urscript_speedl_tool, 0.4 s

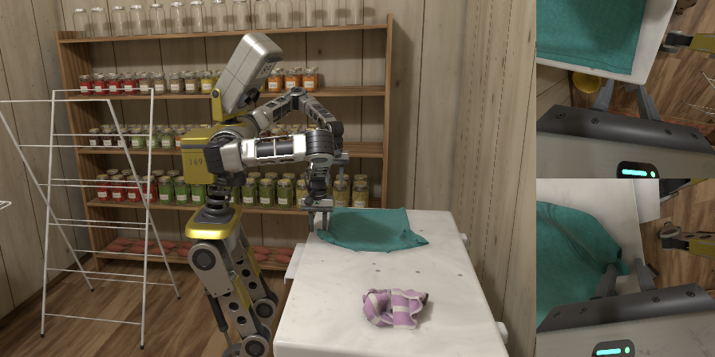R 149 669 1517, 0 100 0, -97 0 23, 33. L 237 564 1732, 0 100 -1, -98 0 22, 40. Base. Camera 1535, -1 30 95, 100 4 0

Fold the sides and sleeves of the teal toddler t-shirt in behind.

speedl(in_tool([0.000, 0.000, -0.008, 0.00, 0.00, 0.00]), a=5) # right
rq_move(178) # right
speedl(in_tool([0.000, 0.000, 0.000, 0.00, 0.00, 0.00]), a=5) # left
rq_move(162) # left
set_base([0.000, 0.000, 0.000])
